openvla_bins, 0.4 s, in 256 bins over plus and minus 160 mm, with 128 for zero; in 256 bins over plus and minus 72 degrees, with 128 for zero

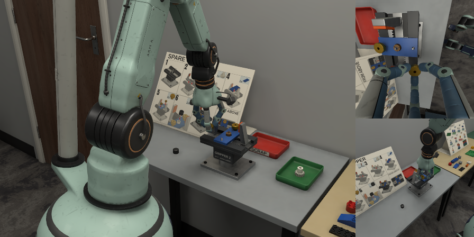R 103 21 1332, 13 83 54, -92 31 -26, 20, tips 0 -18 146, 16 9 146, -16 9 146. Base. Camera 1562, -3 -90 -44

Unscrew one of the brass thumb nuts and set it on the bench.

92 137 149 133 192 171 10 128 128 128 128 128 128 128 128 128 128 128 128
